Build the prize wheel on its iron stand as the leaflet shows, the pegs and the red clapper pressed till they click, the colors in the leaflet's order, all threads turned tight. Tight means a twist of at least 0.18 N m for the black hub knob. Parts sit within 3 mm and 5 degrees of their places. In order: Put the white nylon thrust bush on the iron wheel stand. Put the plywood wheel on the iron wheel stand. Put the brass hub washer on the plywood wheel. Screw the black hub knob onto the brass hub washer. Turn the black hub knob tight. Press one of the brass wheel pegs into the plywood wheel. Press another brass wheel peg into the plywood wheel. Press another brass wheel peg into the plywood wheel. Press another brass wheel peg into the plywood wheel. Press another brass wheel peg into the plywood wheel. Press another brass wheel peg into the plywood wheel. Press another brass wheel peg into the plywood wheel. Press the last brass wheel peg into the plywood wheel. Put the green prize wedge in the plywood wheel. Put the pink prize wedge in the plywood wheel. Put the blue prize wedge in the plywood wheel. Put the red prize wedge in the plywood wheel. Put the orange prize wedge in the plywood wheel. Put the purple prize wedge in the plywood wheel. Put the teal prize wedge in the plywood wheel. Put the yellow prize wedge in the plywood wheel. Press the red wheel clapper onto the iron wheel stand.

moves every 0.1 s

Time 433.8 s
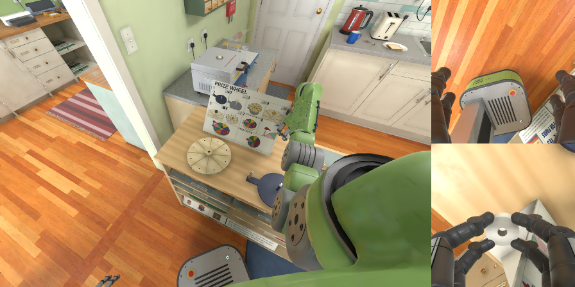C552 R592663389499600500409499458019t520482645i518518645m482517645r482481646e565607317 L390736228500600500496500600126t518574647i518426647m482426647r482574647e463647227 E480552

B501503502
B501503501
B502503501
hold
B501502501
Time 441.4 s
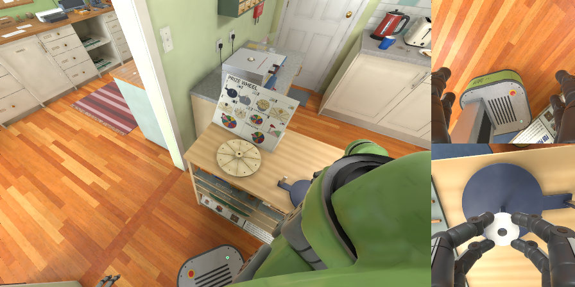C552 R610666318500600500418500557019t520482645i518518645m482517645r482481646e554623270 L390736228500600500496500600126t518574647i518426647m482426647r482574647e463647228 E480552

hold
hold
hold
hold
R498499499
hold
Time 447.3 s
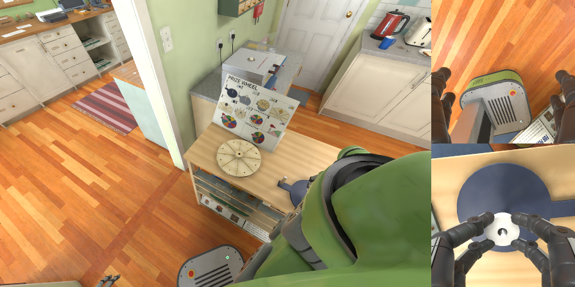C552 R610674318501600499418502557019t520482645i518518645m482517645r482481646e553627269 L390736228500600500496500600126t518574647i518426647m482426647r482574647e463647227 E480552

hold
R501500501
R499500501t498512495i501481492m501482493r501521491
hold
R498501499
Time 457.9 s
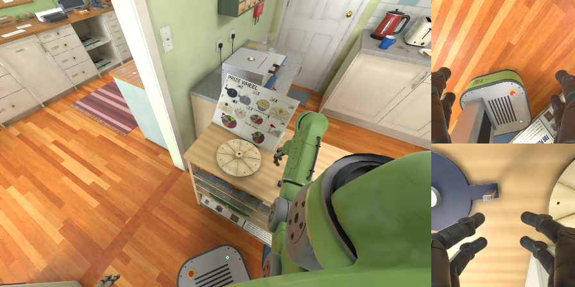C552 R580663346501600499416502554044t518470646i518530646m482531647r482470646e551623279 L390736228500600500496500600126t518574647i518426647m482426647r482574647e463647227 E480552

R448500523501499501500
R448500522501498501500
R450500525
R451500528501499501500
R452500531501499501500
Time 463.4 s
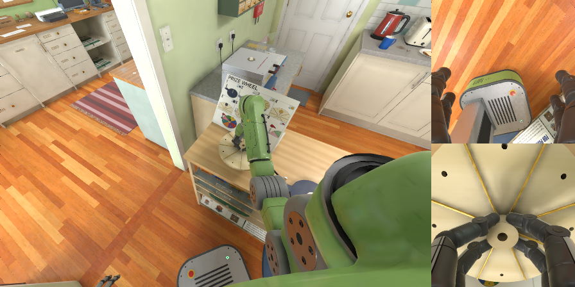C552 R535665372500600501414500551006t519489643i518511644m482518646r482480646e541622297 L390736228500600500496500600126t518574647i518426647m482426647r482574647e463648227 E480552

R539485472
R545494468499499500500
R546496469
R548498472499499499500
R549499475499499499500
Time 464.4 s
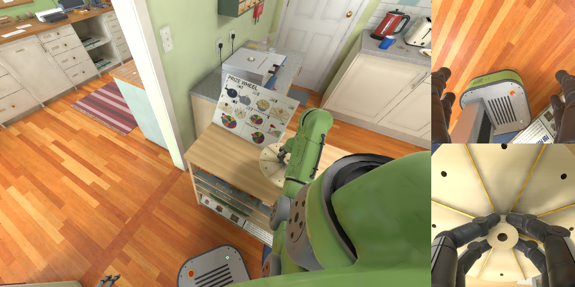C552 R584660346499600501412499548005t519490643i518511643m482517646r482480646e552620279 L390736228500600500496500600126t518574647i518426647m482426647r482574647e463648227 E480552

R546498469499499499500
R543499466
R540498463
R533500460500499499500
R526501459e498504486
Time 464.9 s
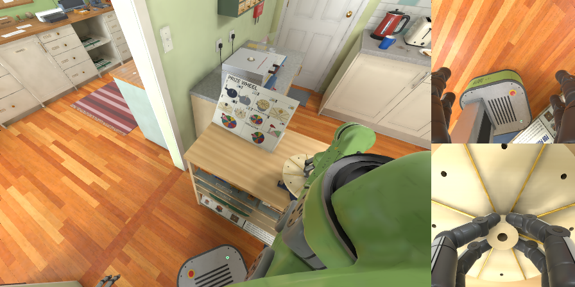C552 R605660328500600501411499547005t519490643i518511643m482517646r482480646e555619273 L390736228500600500496500600126t518574647i518426647m482426647r482574647e463648227 E480552

R517503466e498508489
R510504476
R505502488
hold
hold
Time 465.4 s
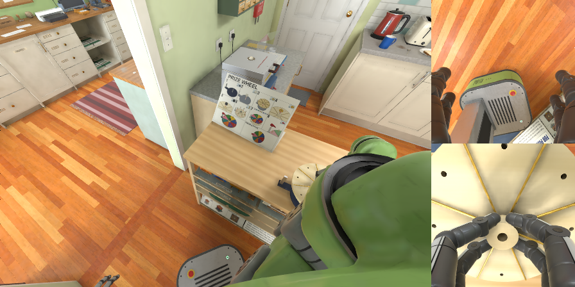C552 R610660318500600501411500546005t519490643i518511643m482517645r482480646e554620270 L390735228500600500496500600126t518574647i518426647m482426647r482574647e463648228 E480552

hold
hold
hold
R499499499
hold
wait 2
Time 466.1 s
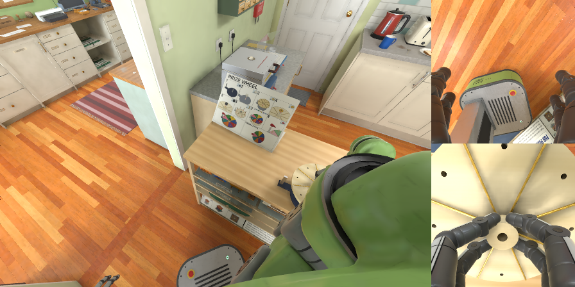C552 R610661318500600500411500546005t519490643i518511643m482517645r482480646e554620270 L390735228500600500496500600126t518574647i518426647m482426647r482574647e463648227 E480552

R499503499 Le498494500
R498508499501500499500
R498512499
R498514499
R499512499500500499500
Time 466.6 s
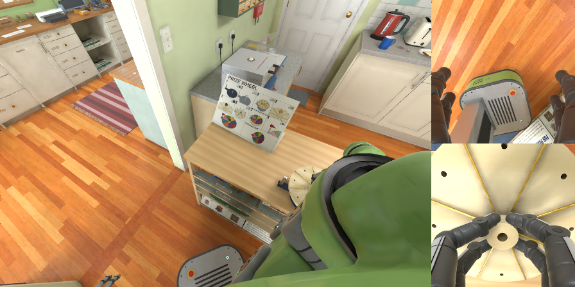C552 R610668318501600501411500546005t519490643i518511643m482517646r482480646e553624269 L390736228500600500496500600126t518574647i518426647m482426647r482574647e463648227 E480552

R500511499
R500509499
R500506499
R499502499
hold
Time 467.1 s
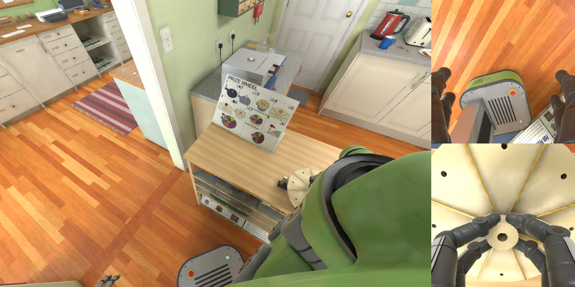C552 R610672318502600501411501546005t519490643i518511643m482517646r482480646e552627268 L390736228500600500496500600126t518574647i518426647m482426647r482574647e463648227 E480552

R499499499
hold
R500500500
R500505500
R499511499
R499513499
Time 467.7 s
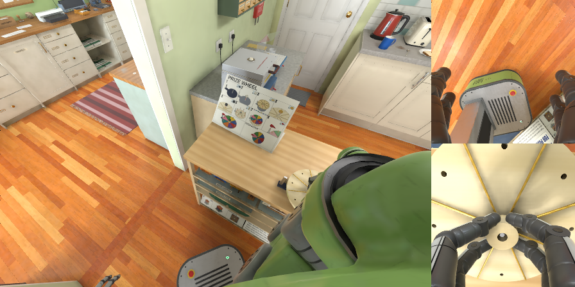C552 R610675318502600501411501546005t519490643i518511643m482517645r482480646e552629268 L390736228500600500496500600126t518574647i518426647m482426647r482574647e463648227 E480552

R500512499
R500510499
R500507499
hold
hold
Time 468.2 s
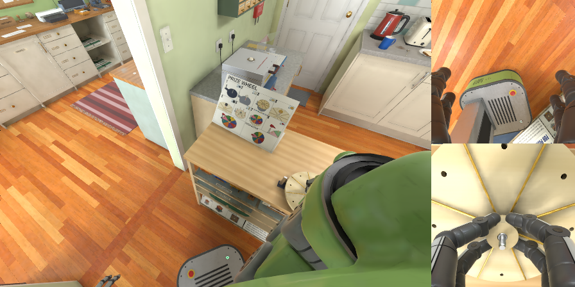C552 R610680318502600501411501546005t519490643i518511643m482517645r482480646e551631268 L390736228500600500496500600126t518574647i518426647m482426647r482574647e463648227 E480552

hold
R499500499t499507497i500485493m500477490r500525489
Rt499497501i500497499m500490496r500512496
Rt499485504i500512503m500506501r500497500
Rt499482503i500518503m500511501r500491500
Rt499482503i500520503m500513501r500490500
R500500500t500491501r500491501
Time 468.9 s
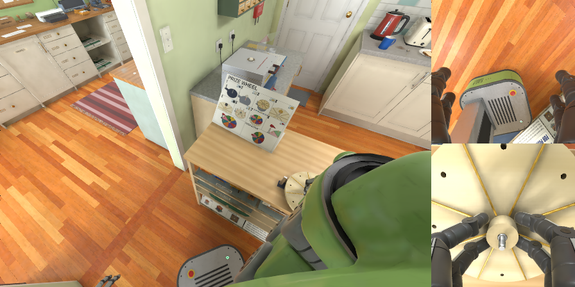C552 R610680318502600501411501546036t518473646i518525646m482524646r482474646e551631268 L390736228500600500496500600126t518574647i518426647m482426647r482574647e463648227 E480552

Rt500498501i500505501r500497501
Rt500501500i500500501
Ri500498500m500503501
hold
Rr500501500
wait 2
R500492499
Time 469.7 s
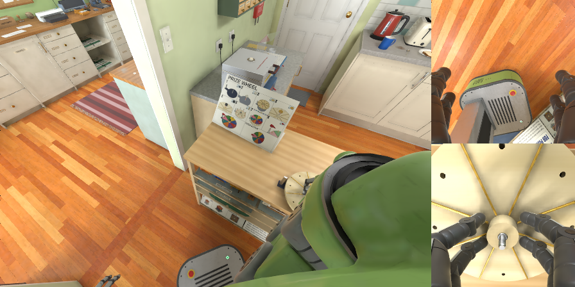C552 R610680318502600501411501546042t518471647i518529647m482530647r482471647e551631268 L390736228500600500496500600126t518574647i518426647m482426647r482574647e463648228 E480552

R500482499
R500471500m500499500
R499466500500500501500
R500470500m500498500
R500479499499500502500
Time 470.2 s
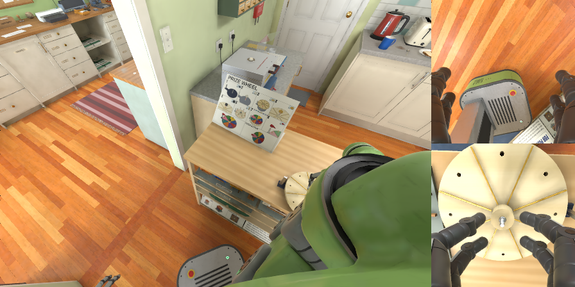C552 R610667318501600501411501546042t518471647i518529647m482530647r482471647e553625269 L390736228500600500496500600126t518574647i518426647m482426647r482574647e463648227 E480552

R500489500
hold
hold
hold
hold
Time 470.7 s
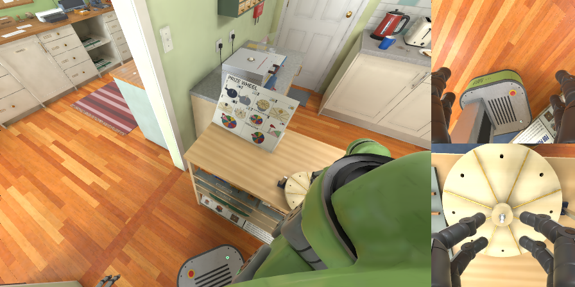C552 R610664318500600500411500546042t518471647i518529647m482529647r482471647e553623269 L390736228500600500496500600126t518574647i518426647m482426647r482574647e463648227 E480552

R500499499 B497493500
B493482500
B487469499
B483458498
B479449498
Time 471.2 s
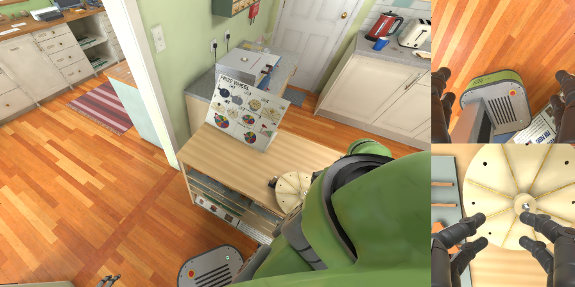C552 R611663318501600501411500546042t518471647i518529647m482529647r482471647e553623270 L392737228500600500496500600126t518574647i518426647m482426647r482574647e463648227 E480552

B478444499
B477442499
B478444499
B480450499
B484458500
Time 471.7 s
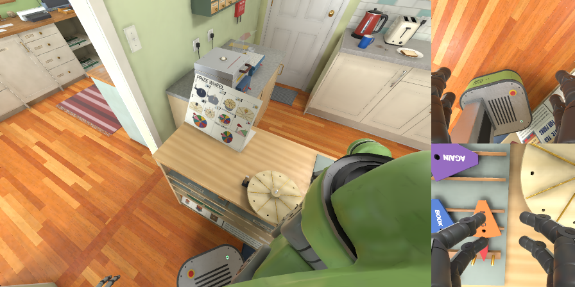C552 R612663316501600500411501546042t518471647i518529647m482529647r482471647e555623266 L393737226500600500496500600126t518574647i518426647m482426647r482574647e465648225 E480552

B488467502
B493482499
hold
hold
hold
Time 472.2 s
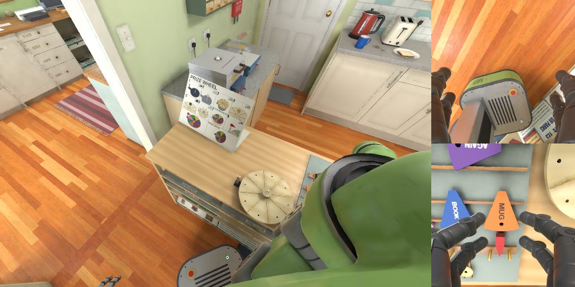C552 R613664316500600501411499546042t518471647i518529647m482529647r482471647e557623268 L393736226499600500496500600126t518574647i518426647m482426647r482574647e468648226 E480552

hold
hold
hold
hold
hold
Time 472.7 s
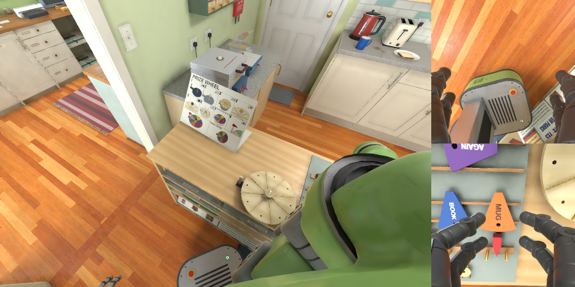C552 R615664315500600501411500546042t518471647i518529647m482529647r482471647e560623267 L395736226500600500496500600126t518574647i518426647m482426647r482574647e471648225 E480552

hold
hold
R495497509500497501500 L500501500
R491494520500493502500
R485491533501487503500 L503499499
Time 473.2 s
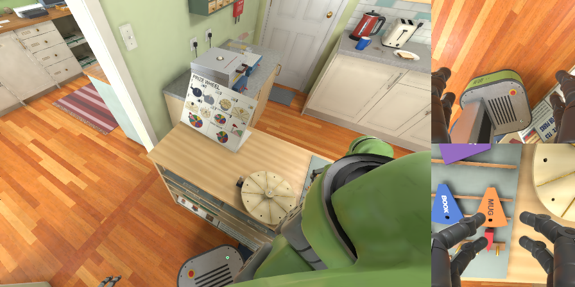C552 R612661321499600500408499540042t518471647i518529647m482529647r482471647e562622269 L396736226500600500496500600126t518574647i518426647m482426647r482574647e472648225 E480552

R479488542502481504500
R476485546502477505500
R475484547503475505500
R474484548504474505500
R474484548504473506500
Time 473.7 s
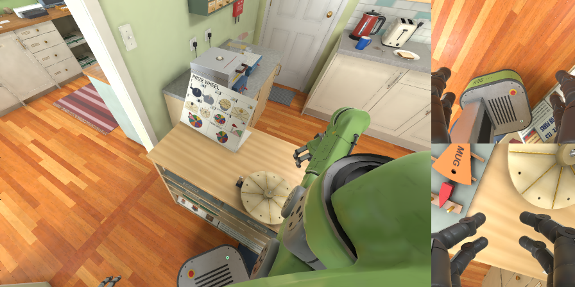C552 R598653345490599502401490498042t518471647i518529647m482529647r482471647e565614280 L396736226500600500496500600126t518574647i518426647m482426647r482574647e472648225 E480552

R474484548505473506500
R475484548506473505500
R475484548506474505500
R474483547506474505500e498480537 Le488503499
R473483547507474505500e497478538
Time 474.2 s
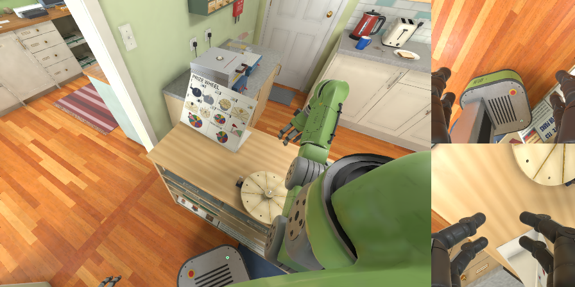C552 R583644370480598502414483451042t518471647i518529647m482529647r482471647e568604297 L395736226500600500496500600126t518574647i518426647m482426647r482574647e471648225 E480552

R473483546508474505500e495480539
R473482545508476505500e494483540
R472481545508479504500e492482540
R472481543507485503500e489482539
R473481540505491502500e487484538 Le489503498
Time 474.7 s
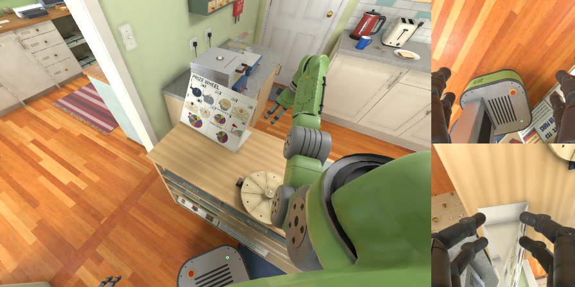C552 R568635394472596503439485422042t518471647i518529647m482529647r482471647e568593316 L396736225500600500496500600126t518574647i518426647m482426647r482574647e472648225 E480552

R478485531503496501500
R486489521
R494495509
hold
hold
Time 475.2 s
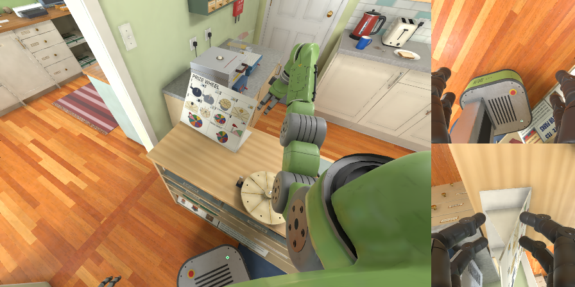C552 R562630402471596504441486421042t518471647i518529647m482529647r482471647e566588324 L396736225500600500496500600126t518574647i518426647m482426647r482574647e472648225 E480552

hold
hold
hold
hold
R494501504
R486502509
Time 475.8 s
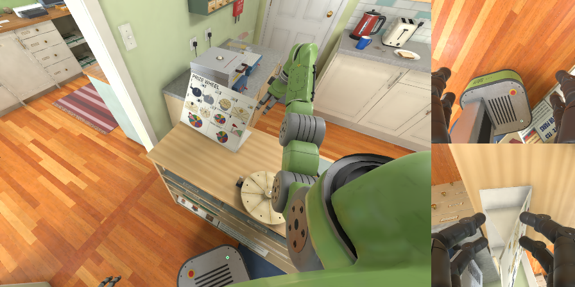C552 R561631403471596505440486421042t518471647i518529647m482529647r482471647e566589324 L396736225500600500496500600126t518574647i518426647m482426647r482574647e472648225 E480552

R480502514
R478502515
R477501516
R478501515
R481501512
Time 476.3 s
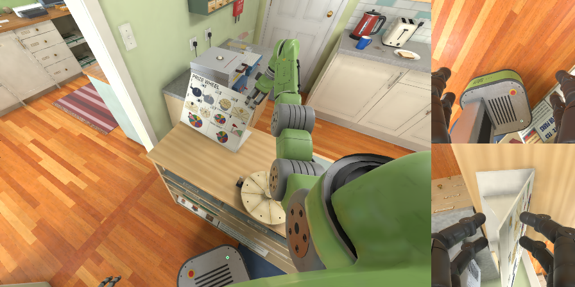C552 R548631412471596504441486421042t518471647i518529647m482529647r482471647e560586331 L396736225500600500496500600126t518574647i518426647m482426647r482574647e472648225 E480552

R485501508
R492501503
hold
hold
Rt500503500i500497500m500496500r500504500
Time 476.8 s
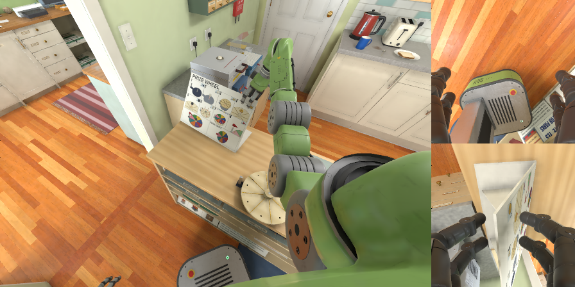C552 R544631415471596505440486421042t518471647i518529647m482529647r482471647e558585334 L396736225500600500496500600126t518574647i518426647m482426647r482574647e472648225 E480552

Rt500505500i500495500m500494500r500506500
Rt500505500i500495500
Rt500505500i500495500m500494500r500506500
Rt500505500i500495500m500494500r500506500
Rt500505500i500495500m500494500r500506500
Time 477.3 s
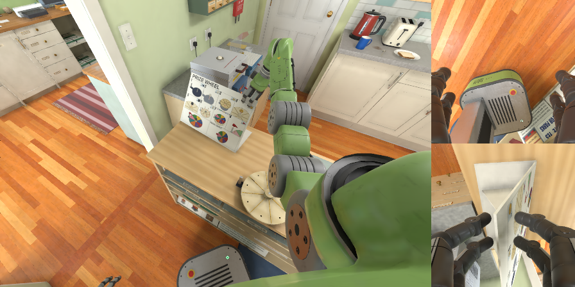C552 R544631415471596505440486421027t518479647i518522647m482521647r482479647e558585334 L396736225500600500496500600126t518574647i518426647m482426647r482574647e472648225 E480552

Rt500505500i500495500m500494500r500506500
Rt500505500i500495500m500494500r500506500
Rt500505500i500495500m500494500r500506500
Rt500505500i500495500m500494500r500506500
Rt500505500i500495500m500494500r500506500
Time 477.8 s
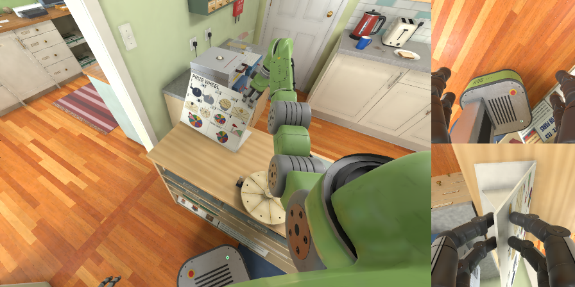C552 R544631415471596505440486421012t518486647i518515647m482513647r482488647e558585334 L396736225500600500496500600126t518574647i518426647m482426647r482574647e472648225 E480552

Rt500505500i500495500m500494499r500506499
Rt500505500i500495500m500494499r500506499
Rt500505500i500500499m500494500r500506500
Rt500505500i500501500m500499500r500501500
Rt500501499i500496498m500497498r500504498
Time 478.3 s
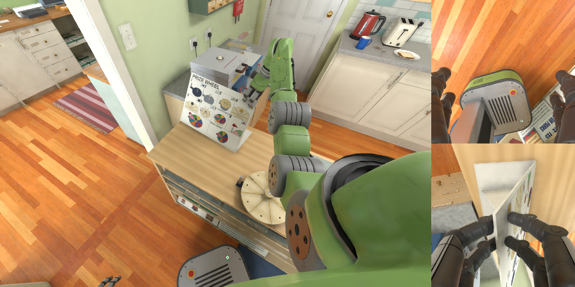C552 R544631415471596505440486421004t518494647i518513647m482509648r482491648e558585334 L396736225500600500496500600126t518574647i518426647m482426647r482574647e472648225 E480552

Rt500503498i500490497m500491495r500509495
Rt500507496i500484494m500485493r500515493
Rt500509495i500482492m500483491r500518491
Ri500484493m500484492
Rm500485493
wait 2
R503500497
R504501497
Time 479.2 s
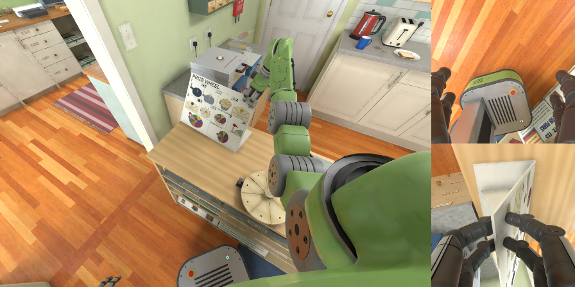C552 R545632415471596505440486421000t518494645i518509646m482506646r482492647e558585334 L396736225500600500496500600126t518574647i518426647m482426647r482574647e472648225 E480552

R504501496
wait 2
R502501497
R503501497
R508500495500499500500
R514499492
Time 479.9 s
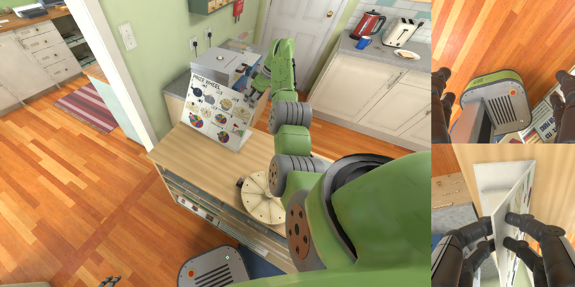C552 R546632414471596504441486421000t518494645i518509646m482506646r482492647e559585334 L396736225500600500496500600126t518574647i518426647m482426647r482574647e472648225 E480552

R521499490500498500500
R526499488
R529498487501498500500
R530500487500497500500
R530500487500497500500
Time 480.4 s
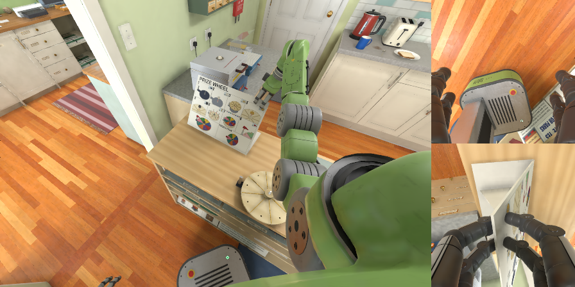C552 R558631409471596504443486419000t518494645i518509646m482506646r482492647e565585330 L396736225500600500496500600126t518574647i518426647m482426647r482574647e472648225 E480552

R529501487500497500500
R529501487500497500500
R529500487500497500500e506499501
R530500487500497500500e506499500
R529501487500497500500e506497500
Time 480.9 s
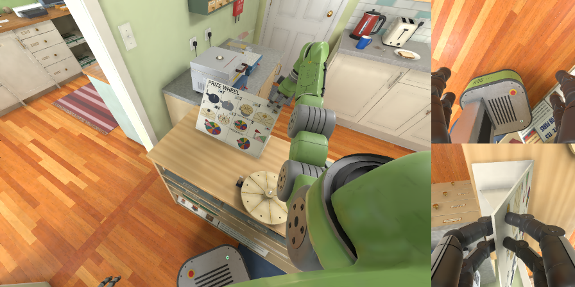C552 R573631404470595502447486416000t518494645i518509646m482506646r482492647e572584327 L396735225500600500496500600126t518574647i518426647m482426647r482574647e472648225 E480552

R529500488500497500500e505495501
R528501488
R526501489500498500500
R523501490500497500500e503501502
R519502491e501502503
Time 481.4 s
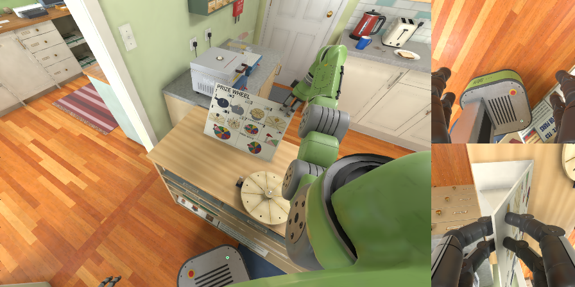C552 R585631399470595501450486414000t518494645i518509646m482506646r482492647e579584326 L396736225500600500496500600126t518574647i518426647m482426647r482574647e472648225 E480552

R514502493e498501503
R508501496m500487494e495499503
Re493500504
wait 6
Rt500504498i500493497m500493497r500510496
Rt499500500i500499500m500499500r500501500
Rt500499500i500501500m500501500r500499500
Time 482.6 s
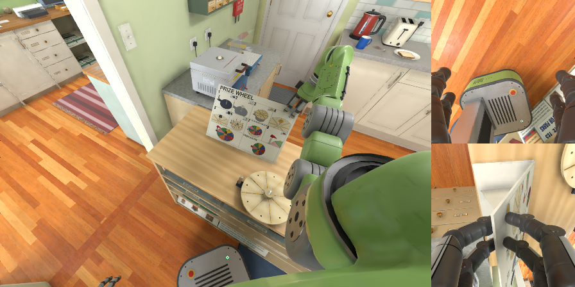C552 R589631397470595501451486414000t518493646i518510646m482506646r482491647e580583325 L395736225500600500496500600126t518574647i518426647m482426647r482574647e471648225 E480552

R500502498t500499500i500502500m500502500r500499500
Rt500498499i500502499m500502499r500499499
Rt500498500i500503500m500503500r500498500
Rt500490500i500509500m500510500r500491499
Rt500485501i500514501m500516501r500485499
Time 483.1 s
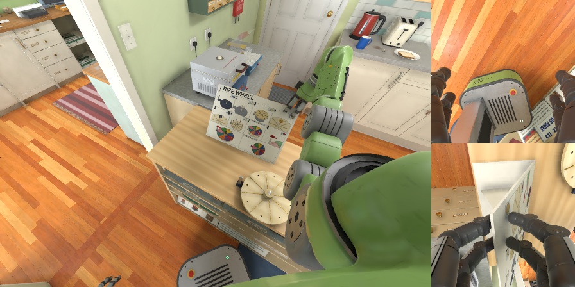C552 R589631397470595501452486414013t518486646i518516646m482513646r482485647e580583325 L395736225500600500496500600126t518574647i518426647m482426647r482574647e472648225 E480552

Rt500484501i500514501m500516501r500485500
Ri500509501r500490500
Ri500504500m500506500r500496500
hold
R507501496
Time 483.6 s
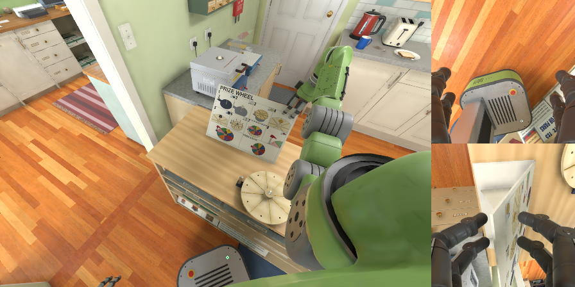C552 R589631397470595501452486414038t518473647i518527647m482527647r482473647e580583325 L396736225500600500496500600126t518574647i518426647m482426647r482574647e472648225 E480552

R516500491
R527500484
R537501479
R541503475500501498500e509502492
R540505472499503495500e504507490
